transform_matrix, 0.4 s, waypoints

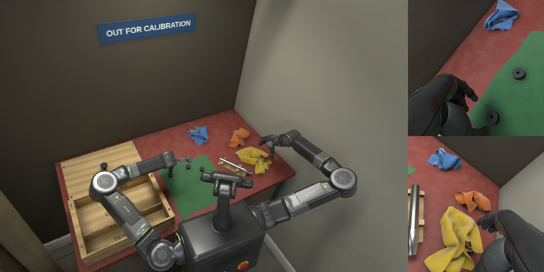R 405 -473 999, 0 0 -100, 100 0 0, 96, tips 15 -12 123, 21 106 124, 4 106 125, -13 107 122, -28 104 102. L 525 36 917, 0 0 -100, -96 26 0, 30, tips 15 -16 124, 16 -78 126, 6 -44 75, -10 -40 66, -22 -39 60. Base. Camera -317 306 2026, 64 -34 -69, -39 -91 9
right matrix: 0.000 1.000 -0.002 0.405 1.000 0.000 0.002 -0.473 0.002 -0.002 -1.000 0.999; gripper: 0.096; thumb: 0.015 -0.012 0.123; index: 0.021 0.106 0.124; middle: 0.004 0.106 0.125; ring: -0.013 0.107 0.122; little: -0.028 0.104 0.102
left matrix: -0.263 -0.965 -0.001 0.525 -0.965 0.263 0.002 0.036 -0.002 0.002 -1.000 0.917; gripper: 0.030; thumb: 0.015 -0.016 0.124; index: 0.016 -0.078 0.126; middle: 0.006 -0.044 0.075; ring: -0.010 -0.040 0.066; little: -0.022 -0.039 0.060
base: 0.000 0.000 0.000

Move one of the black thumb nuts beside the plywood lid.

right matrix: 0.000 1.000 -0.001 0.404 1.000 0.000 0.001 -0.473 0.001 -0.001 -1.000 0.999
left matrix: -0.254 -0.967 0.004 0.523 -0.967 0.254 -0.002 0.033 0.001 -0.005 -1.000 0.862; gripper: 0.031; thumb: 0.015 -0.015 0.125; index: 0.016 -0.079 0.126; little: -0.021 -0.040 0.059
